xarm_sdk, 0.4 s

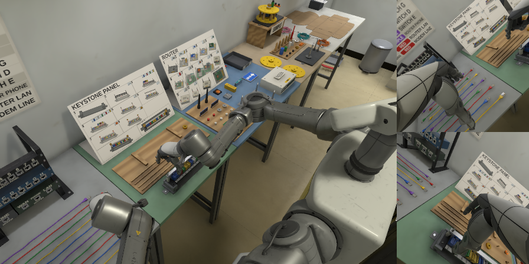R 610 101 125, 3 2 -100, 99 10 3, 57, tips 10 0 134, 16 100 137, 6 47 80, -11 43 72. L 562 398 191, -1 0 -100, -98 20 0, 104, tips 9 10 133, 25 -112 135, 6 -113 135, -11 -113 131. Base. Camera 122 562 995, 43 -57 -71, -77 -64 5
right.set_servo_cartesian([610.0, 101.4, 124.9, 178.4, -1.2, 95.9])
right.set_gripper_position(467)
right.move_thumb(10.3, 0.2, 134.1)
right.move_index(16.2, 100.0, 136.9)
right.move_middle(6.4, 46.8, 80.5)
right.move_ring(-10.7, 43.2, 71.5)
left.set_servo_cartesian([562.3, 397.6, 191.3, 179.7, -0.2, -101.8])
left.set_gripper_position(850)
left.move_thumb(8.8, 10.0, 133.1)
left.move_index(24.9, -112.4, 134.9)
left.move_middle(6.5, -112.6, 135.3)
left.move_ring(-11.4, -113.2, 131.3)
base.move(0.0, 0.0, 0.0)

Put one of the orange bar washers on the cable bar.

right.set_servo_cartesian([616.7, 89.7, 119.6, 178.6, -1.0, 113.0])
right.set_gripper_position(306)
right.move_thumb(13.9, 16.3, 124.9)
right.move_index(16.5, 89.1, 130.2)
right.move_middle(6.4, 46.8, 80.4)
right.move_ring(-10.7, 43.1, 70.7)
left.set_servo_cartesian([562.4, 397.1, 191.4, 179.7, -0.1, -101.8])
left.move_thumb(8.8, 9.9, 133.1)
left.move_index(24.9, -112.5, 134.8)
base.move(0.1, 0.0, 0.0)
